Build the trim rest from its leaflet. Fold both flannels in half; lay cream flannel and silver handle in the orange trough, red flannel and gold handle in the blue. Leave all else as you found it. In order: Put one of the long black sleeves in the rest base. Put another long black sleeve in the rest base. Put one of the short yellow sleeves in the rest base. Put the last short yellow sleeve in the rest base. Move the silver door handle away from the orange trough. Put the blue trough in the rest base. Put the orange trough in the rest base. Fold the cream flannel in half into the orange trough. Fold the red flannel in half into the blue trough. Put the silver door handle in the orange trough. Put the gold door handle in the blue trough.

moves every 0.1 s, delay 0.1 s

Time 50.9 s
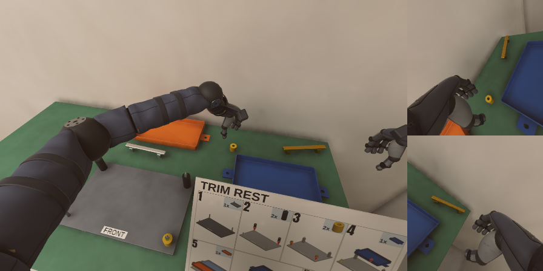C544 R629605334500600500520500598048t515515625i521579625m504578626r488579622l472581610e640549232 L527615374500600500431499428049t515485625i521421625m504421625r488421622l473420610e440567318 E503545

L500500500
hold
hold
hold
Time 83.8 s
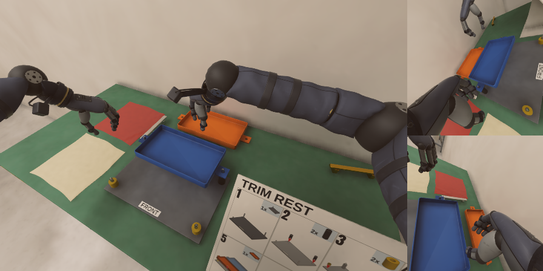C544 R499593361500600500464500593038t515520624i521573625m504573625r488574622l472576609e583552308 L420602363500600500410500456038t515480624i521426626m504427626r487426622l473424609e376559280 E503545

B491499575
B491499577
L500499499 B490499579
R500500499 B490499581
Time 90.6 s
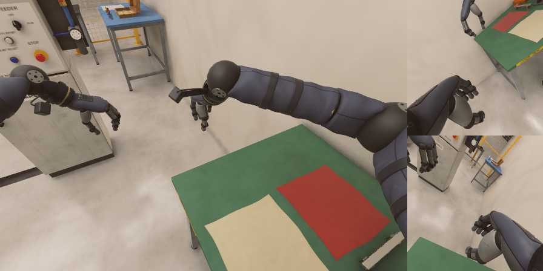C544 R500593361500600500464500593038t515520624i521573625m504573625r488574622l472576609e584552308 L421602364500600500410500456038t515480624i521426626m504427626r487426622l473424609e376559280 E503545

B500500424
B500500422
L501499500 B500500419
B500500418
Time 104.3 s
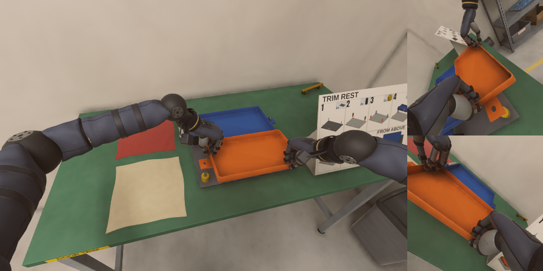C544 R573621339499600500477500597000t515540624i521553625m503552626r488553621l472549609e635559258 L509621352500600500402500479000t515462624i522449625m504449625r487450622l472451609e415571311 E503545

R500511499 L499512500
R500503499 L499503500
hold
hold
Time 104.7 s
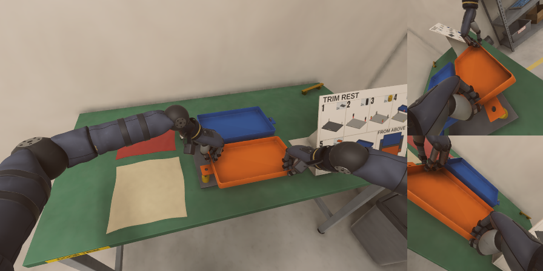C544 R574628338500600500477500597000t515540624i521553625m503552626r488553621l472549609e635561258 L510628352500600500402500479000t515462624i522449625m504449625r487450622l472451609e417574310 E503545

R499498500 L498499499
hold
R499499499 L498500499
R500501499 L499501499
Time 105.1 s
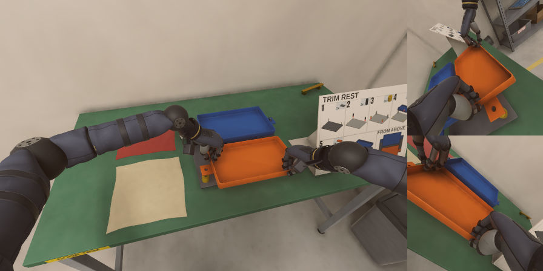C544 R573628338500600500477500597000t515540624i521553625m503552626r488553621l472549609e635561258 L509628352500600500402500479000t515462624i522449625m504449625r487450622l472451609e416574310 E503545

R500503499 L500503499
R501504500i500495498r500498499 L500504500
R500505500 L499505500
R500506500 L499506500
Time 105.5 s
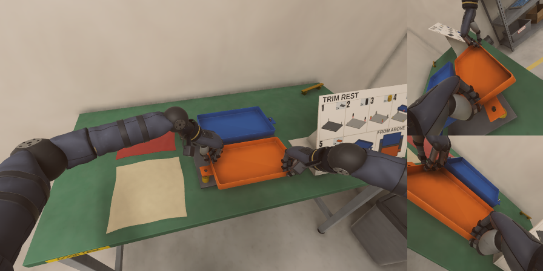C544 R573629338500600500477500597000t515540624i521553625m503552626r488553621l472549609e634562258 L509629351500600500402500478000t515462624i522449625m504449625r487450622l472451609e416575310 E503545

R500506499 L499507500
R501506500 L500506500
R501507500 L500506500t502482493m500504498
R501507501 L500507500
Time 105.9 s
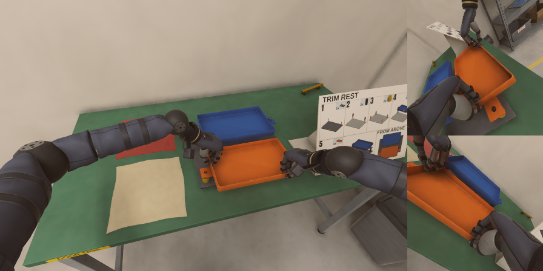C544 R573632338500600500477500597000t515539624i521553625m503552626r488553621l472549609e634563259 L509632352500600501402500479000t515462624i522449625m504449625r487450622l472451609e417577309 E503545

R500506500 L499506500
R500504500 L499504500
L499502500
hold
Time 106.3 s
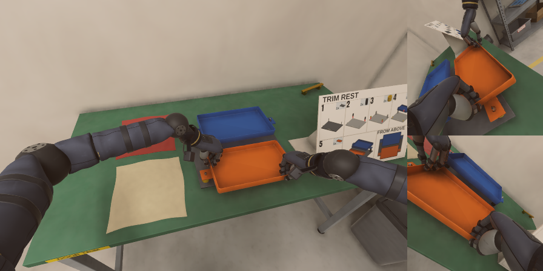C544 R573635338500600500477500597000t515539624i521553624m503552626r488553621l472549609e634564259 L509635352500600501402500479000t516462624i522449625m504449625r487450622l472451609e417578309 E503545

hold
R500500501t500509497i500498499m501496498r500499500l500499500 Lt501491497i499504498m500502499r501504498
Rt499500500i500499500m500499500r500500501l499500500 Lt500499500i500501500m500501500r500501500
Rt500499500i500502500m500502500r500502500l500502500 Lt500501500i500498500m500498500r500498500l500498500
Rt500498500i500503500m500503500r500503500l500503500 Lt500503500i500497500m500497500r500497500l500497500
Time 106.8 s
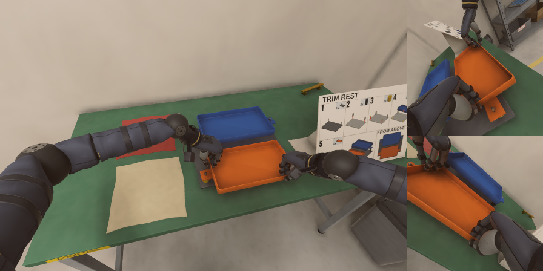C544 R573635338500600500477500597000t515538625i521553625m503553626r488553621l472549609e634564259 L509635352500600501402500479000t515463625i522448625m504448626r487449622l472451609e417578309 E503545

Rt500497500i500505500m500504500r500505499l499505500 Lt500503500i500496500m500496500r500496500l499495500
Rt500493500i500509501m500511500r500508500l499512500 Lt500508500i500490500m500490500r500492500l499488501
Rt500486499i500513501m500515500r500512500l500520500 Lt500512500i500485500m500488500r500483500l499484500
R500500499t500489500r500510501l500516500 Lt500509500m500487500r501486500l500487500
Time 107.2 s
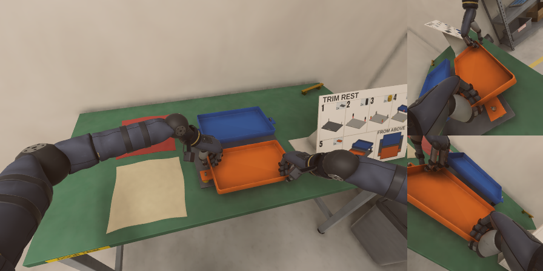C544 R573635338500600500477500597013t515532625i521560625m503560626r488560621l471557609e634564259 L509635352500600501402500478013t515469625i522441625m504441625r487442622l471442610e417578309 E503545

Rt500494500m501506500r500508501 Lm500492500r501491499
Rl501504500 Li499497500l501494500
Ri500501500
hold
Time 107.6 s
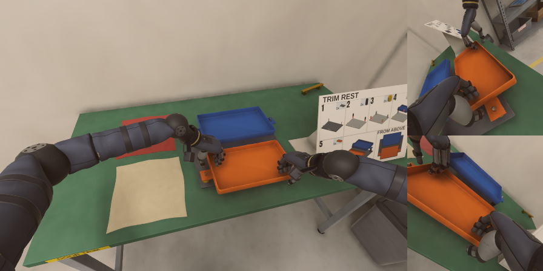C544 R573635338500600500477500597030t515524625i521569625m504569626r488569622l472571609e634564259 L509635352500600501402500478030t515476624i521431625m504431625r488431621l472431609e417578309 E503545

hold
hold
R500495500 L500495500
R500486500 L500487500
R500478500 L500478500
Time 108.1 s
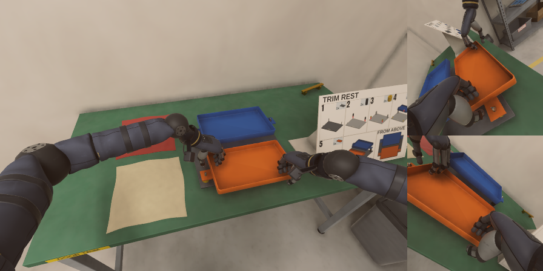C544 R573634338500600500477500597030t515524625i521569625m504569626r488570622l473572609e634564259 L509634351500600501402500478030t515476624i521431625m504431625r488430621l472429609e417578309 E503545

R500472499 L500472500
R500472500 L500472499
R499476500 L500475499e498486504
R500483500 L500483500e497489502
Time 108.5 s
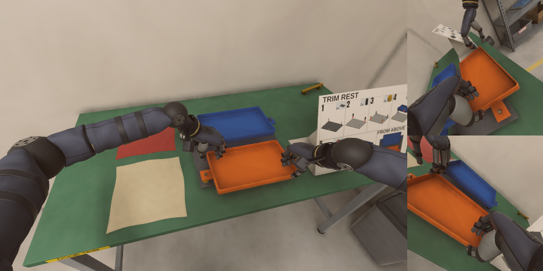C544 R573623338500600500477500597030t515524625i521569625m504569626r488570622l473572609e635560258 L509623352500600501402500478030t515476624i521431625m504431625r488430621l472429609e415573310 E503545

hold
L500499500
hold
hold
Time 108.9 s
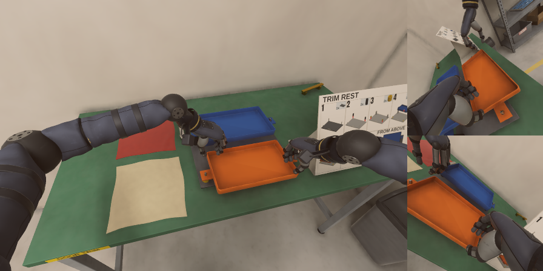C544 R573619338500600500477500597030t515524625i521569625m504569626r488570622l473572609e635559257 L509619352500600501402500478030t515476624i521431625m504431625r488430621l472429609e415570311 E503545

hold
hold
R499500500
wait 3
Lt499501500i500498501m500501500
Lt499508501i499489502m500508496r500505498l500501500
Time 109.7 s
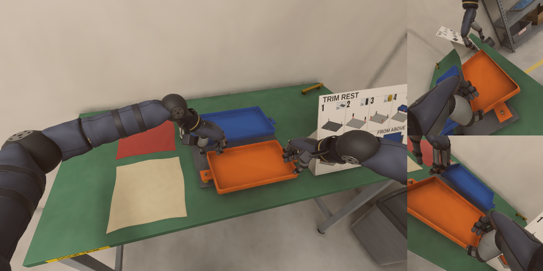C544 R573619338500600500477500597030t515524625i521569625m504569626r488570622l473572609e635559257 L509619352500600501402500478031t515476624i521431625m504431625r488430621l472429609e415570311 E503545

Lt499521502i497477502m501522478r501521485l503514495
Lt500528500i495473499m502523462r502528468l506528480
Lt501528497i496475496m503514459r502524453l506530462
Li497485496m502504472r502509460l503518459
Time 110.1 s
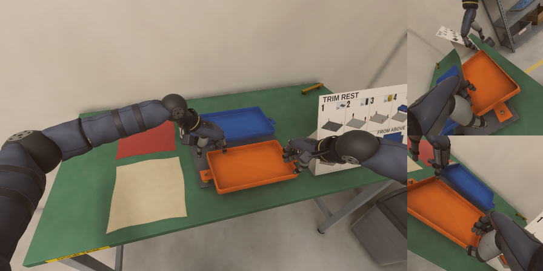C544 R573619338500600500477500597030t515524625i521569625m504569626r488570622l473572609e635559257 L509619352500600501402500478054t515499626i517405627m506454596r489456598l477450598e415570311 E503545

Lr501502480
Lm500501494l500500487
Lr500500498
Lr500499497l500499497
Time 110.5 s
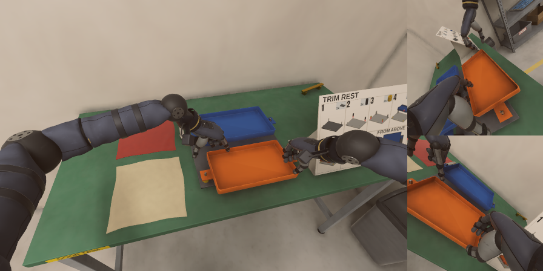C544 R573619338500600500477500597030t515524625i521569625m504569626r488570622l473572609e635559257 L509619352500600501402500478072t515512623i515394624m506456575r490461569l479462562e415570311 E503545

hold
hold
Rt500499500i500502500m500499499
Rt500492501i499511502m500492494r500495498l500499500
Rt500479502i497524502m501481478r501479485l503486495
